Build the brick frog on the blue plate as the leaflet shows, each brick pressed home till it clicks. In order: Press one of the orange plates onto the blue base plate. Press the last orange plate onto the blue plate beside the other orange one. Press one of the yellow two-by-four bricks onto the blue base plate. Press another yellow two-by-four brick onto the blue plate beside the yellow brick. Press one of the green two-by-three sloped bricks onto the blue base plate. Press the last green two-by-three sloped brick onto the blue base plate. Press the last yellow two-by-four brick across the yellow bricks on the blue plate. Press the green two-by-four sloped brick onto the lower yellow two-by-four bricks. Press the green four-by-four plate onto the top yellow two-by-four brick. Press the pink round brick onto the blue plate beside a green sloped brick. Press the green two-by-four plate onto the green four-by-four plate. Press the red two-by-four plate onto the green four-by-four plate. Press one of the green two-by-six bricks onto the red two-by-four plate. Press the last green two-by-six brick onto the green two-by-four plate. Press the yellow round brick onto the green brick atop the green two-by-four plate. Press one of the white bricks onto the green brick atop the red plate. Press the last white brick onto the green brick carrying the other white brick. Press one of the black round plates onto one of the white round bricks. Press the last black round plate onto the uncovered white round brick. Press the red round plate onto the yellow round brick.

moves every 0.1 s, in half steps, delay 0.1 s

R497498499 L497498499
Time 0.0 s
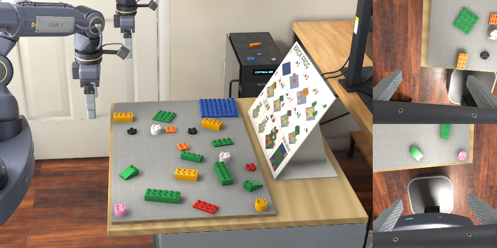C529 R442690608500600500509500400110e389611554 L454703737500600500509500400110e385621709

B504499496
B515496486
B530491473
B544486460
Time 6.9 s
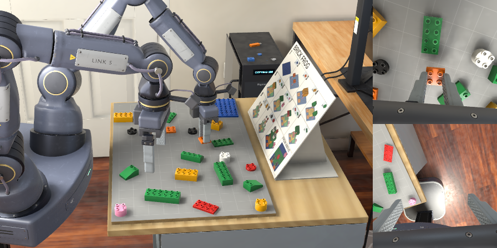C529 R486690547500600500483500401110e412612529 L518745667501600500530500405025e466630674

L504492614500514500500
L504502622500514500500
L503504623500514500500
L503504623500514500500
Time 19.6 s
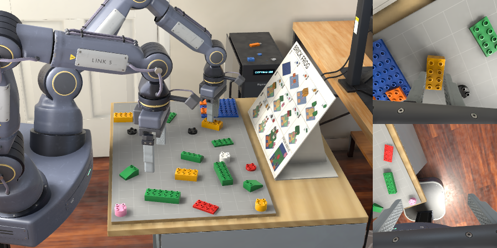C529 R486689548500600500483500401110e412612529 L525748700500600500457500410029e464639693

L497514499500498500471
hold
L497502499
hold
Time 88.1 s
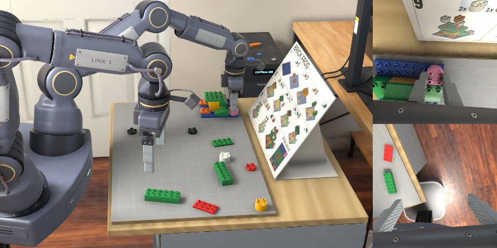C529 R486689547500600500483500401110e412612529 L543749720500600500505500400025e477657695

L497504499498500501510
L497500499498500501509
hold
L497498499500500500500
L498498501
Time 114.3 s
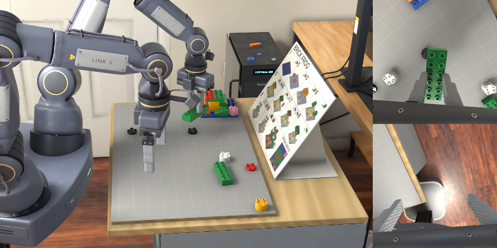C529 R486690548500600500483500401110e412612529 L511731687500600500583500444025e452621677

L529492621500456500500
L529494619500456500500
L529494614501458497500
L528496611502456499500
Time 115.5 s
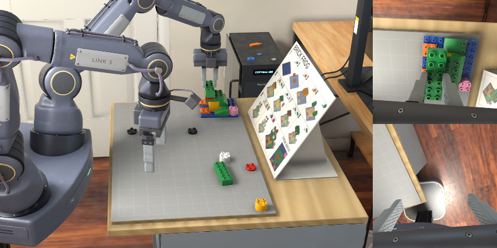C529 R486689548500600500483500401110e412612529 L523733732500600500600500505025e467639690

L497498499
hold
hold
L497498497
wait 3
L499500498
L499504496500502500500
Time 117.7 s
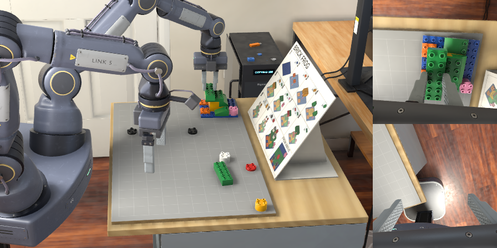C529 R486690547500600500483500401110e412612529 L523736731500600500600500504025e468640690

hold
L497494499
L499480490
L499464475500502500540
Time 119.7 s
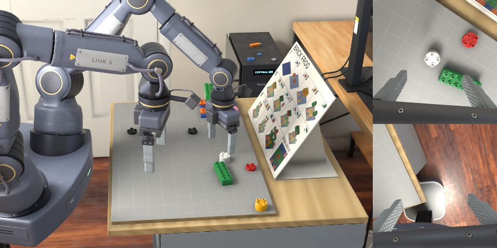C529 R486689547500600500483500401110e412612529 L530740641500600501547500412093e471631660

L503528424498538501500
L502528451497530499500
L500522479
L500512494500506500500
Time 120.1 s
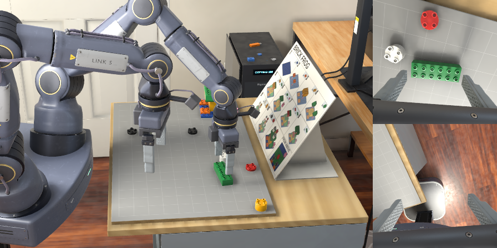C529 R486690547500600500483500401110e412612529 L531746626500600500523500403093e476636653

hold
hold
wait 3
L499498503
hold
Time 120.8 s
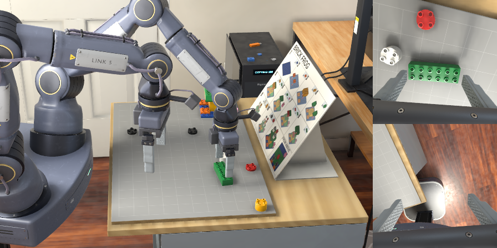C529 R486690547500600500483500401110e412612529 L531747626500600500522500403093e477637652

hold
L498500501
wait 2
L496508501
L494516500
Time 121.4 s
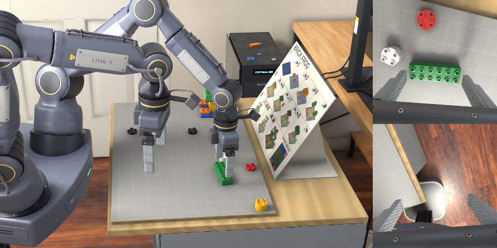C529 R486690547500600500483500401110e412612529 L531747626500600500523500403093e477637652

L496518501
L498514501500498500460
L498508501499498498460
L498502501499500498460
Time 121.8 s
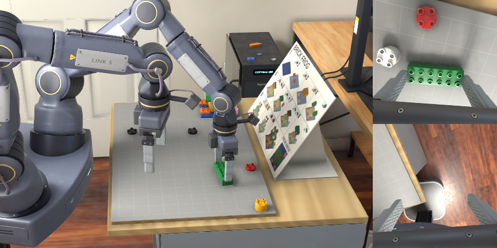C529 R486690547500600500483500401110e412612529 L530750626500600500523500403093e478639652

L498500501
L498500501500500500490
L498500501500500500490
L498496501500500500490
L498478501
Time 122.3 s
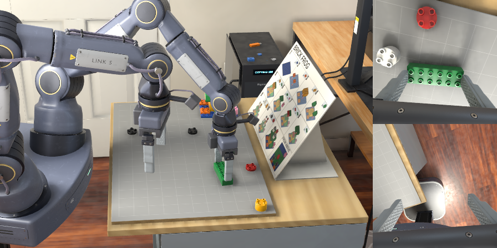C529 R486690547500600500483500401110e412612529 L530750627500600500523500403089e478638652

L497454505
L498434534500502500500
L499434570500504500500
L500448602498504501500
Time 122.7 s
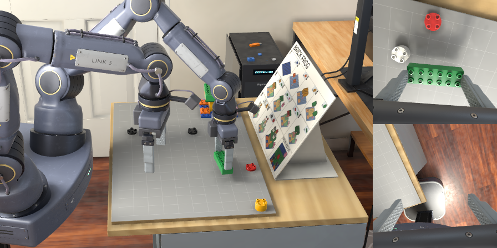C529 R486690547500600500483500401110e412612529 L530741631501600501522500403089e474634654

L501462619498506501500
L500470628500506500500
L499472626502506499500
L499472626503506501500
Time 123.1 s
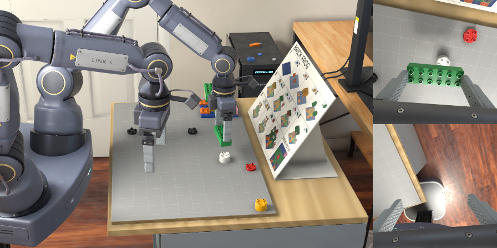C529 R486690548500600500483500401110e412612529 L531733656501600499518499402089e468630668

L500472628500506500500
L499472626500506500500
L498474628500506500500
L501478632502506499500
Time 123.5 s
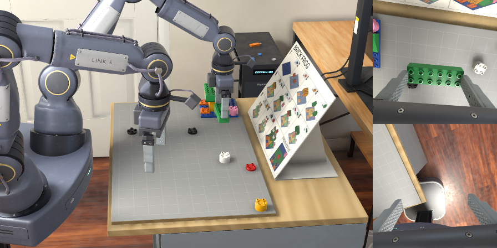C529 R486690547500600500483500401110e412612529 L531727682501600500514500401089e463629678

L500486628502506499500
L499490630502506499500
L500494628500506500500
L501496623500506500500
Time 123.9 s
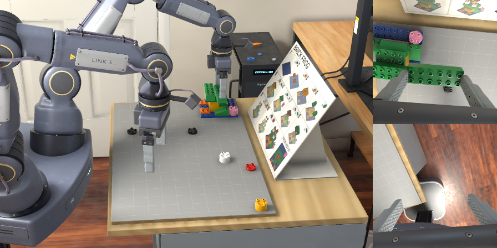C529 R486690548500600500483500401110e412612529 L531725709500600500509500400089e462633687

L499500611500506500500
L498510582502504499500
L499520551502502499500
L498518521502502499500
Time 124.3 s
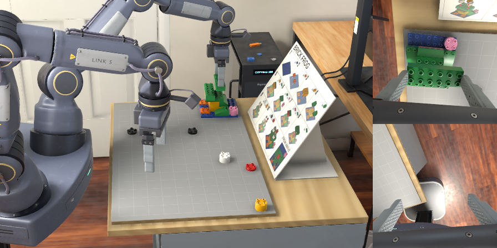C529 R486689548500600500483500401110e412612529 L531726730500600499506499400089e465641696

L498508507
L499500498
hold
hold
L497498499
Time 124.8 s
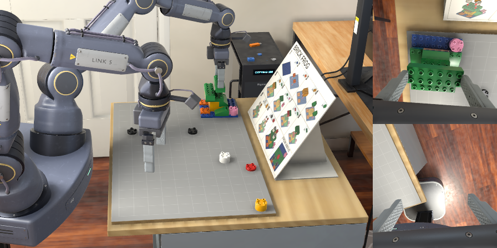C529 R486689548500600500483500401110e412612529 L531729732500600500505500400089e466644697

hold
hold
hold
L497496497
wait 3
L497522499
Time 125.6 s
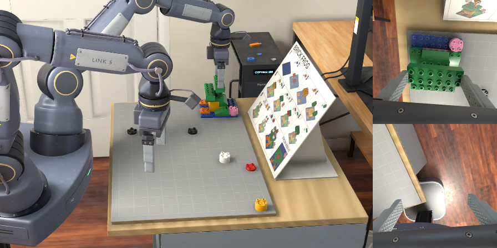C529 R486689548500600500483500401110e412612529 L531728732500600500505500400089e466644697

L497542499
L496538499
L494512500
L495500497
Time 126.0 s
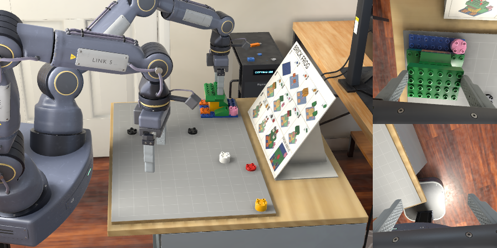C529 R486690548500600500483500401110e412612529 L531735732500600500505500400089e467646698

L497502499
L497510499
L497516499
L497522499
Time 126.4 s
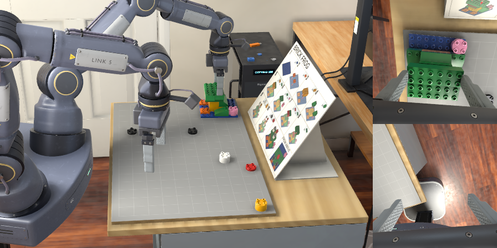C529 R486689547500600500483500401110e412612529 L531735732501600500505500400089e467646698

L497528499
L497528499
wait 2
L497512499500498500510
L497502499500498500509
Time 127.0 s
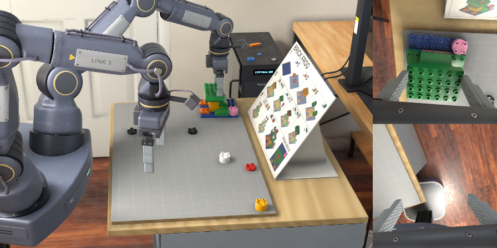C529 R486690547500600500483500401110e412612529 L531736732501600500505500400089e467646698

L497500499
hold
hold
L499494498500500500500
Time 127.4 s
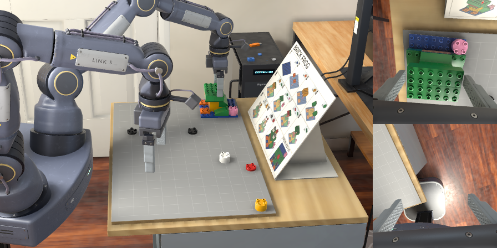C529 R486690548500600500483500401110e412612529 L531736732501600500505500400098e467646698

L499478490
L502462474500500500460
L507464441500500500460
L513476408500500500460
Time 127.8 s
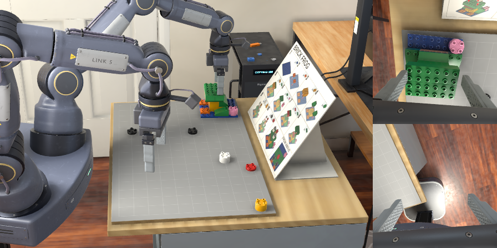C529 R486689548500600500483500401110e412612529 L531733730501600500505500400084e466644697

L517488386500500500460
L518496377501500502474e507478460
L519500373
L518502377500500500500
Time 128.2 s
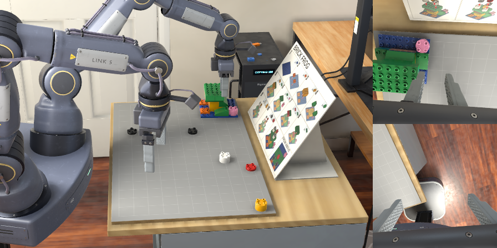C529 R486689548500600500483500401110e412612529 L535730708500600500505500400029e466638689

L519506373
L519510373
L517512373
L516512378
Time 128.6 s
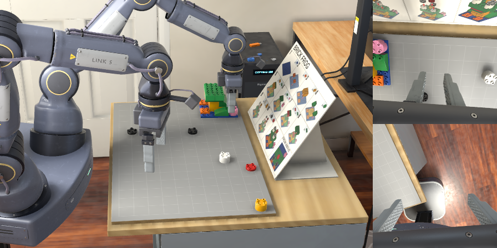C529 R486689548500600500483500401110e412612529 L539732682500600500505500400029e470636679

L518514377
L520512376
L520512375
L518514375
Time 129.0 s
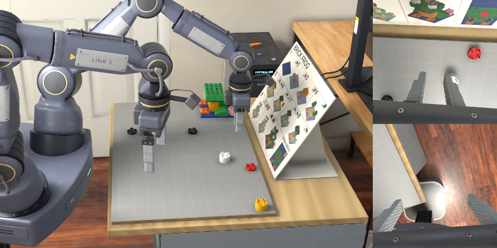C529 R486689547500600500483500401110e412612529 L543734657500600500505500400029e476637668

L516514378
L517512380
L518512377
L519514379
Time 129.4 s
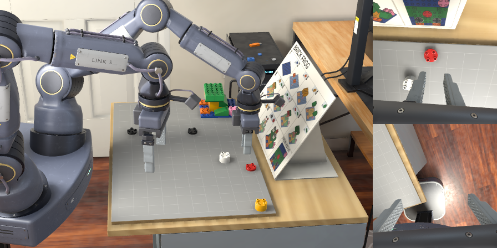C529 R486690547500600500483500401110e412612529 L547737631500600500505500400029e481643653

L519514379
L517512380
L516514382
L515516395
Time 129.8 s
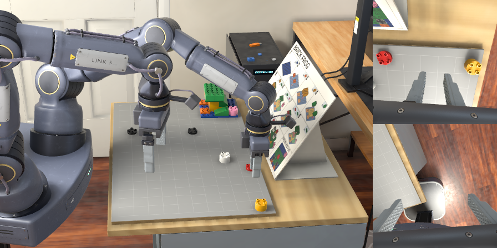C529 R486690547500600500483500401110e412612529 L552740605500600500506500400029e486653637

L512524425
L507526454
L502522480
L500510494
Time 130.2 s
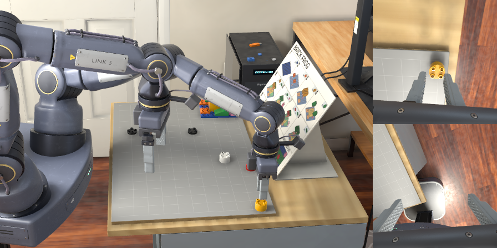C529 R486690547500600500483500401110e412612529 L554745588500600501505501400029e488666625

hold
hold
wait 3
L497500505
hold
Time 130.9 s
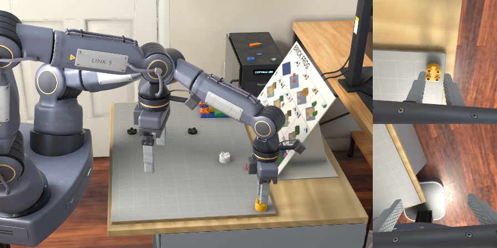C529 R486690547500600500483500401110e412612529 L555747587500600500505500400029e488667624

hold
hold
L497506503
L495512504
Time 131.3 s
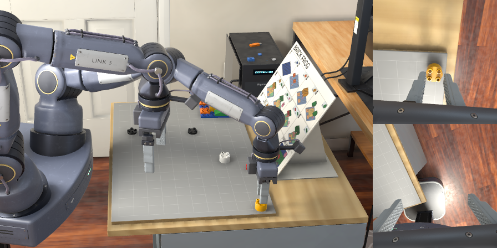C529 R486690547500600500483500401110e412612529 L555747588500600500505500400029e488667625

L495516504
L496514501500500500471
L498508501
hold
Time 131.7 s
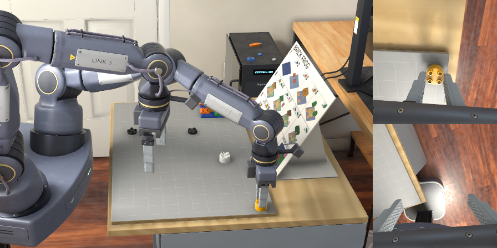C529 R486690547500600500483500401110e412612529 L554750588500600500505500400029e489667625

hold
L498500501
hold
L499496503
L499476503
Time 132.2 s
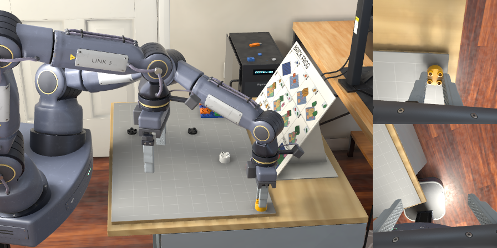C529 R486690547500600500483500401110e412612529 L554750588500600500505500400025e489668625

L496454508
L492436534
L486438569
L482452604
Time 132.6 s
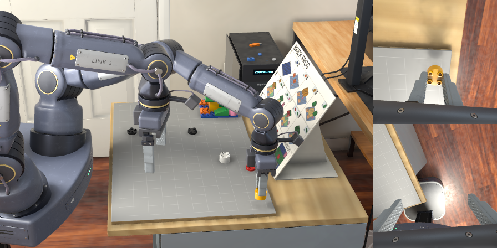C529 R486690547500600500483500401110e412612529 L553741593500600500505500400025e487662627

L479472622
L477482629
L477482629
L478482626e477462582
